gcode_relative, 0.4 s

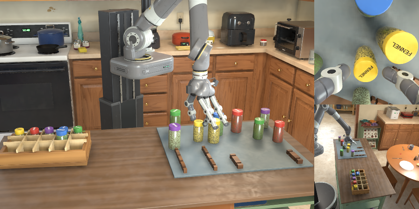R 549 -83 108, 4 -1 -100, 99 -13 4, 49, tips 0 -38 176, 30 123 159, 0 35 178, -30 125 157. Base. Camera 1414 -1100 660, -69 63 -35, 67 74 0

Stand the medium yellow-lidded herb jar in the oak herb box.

G91 G1 X-0.3 Y0.3 Z-7.3 A0.0 B0.0 C0.0 S50.3
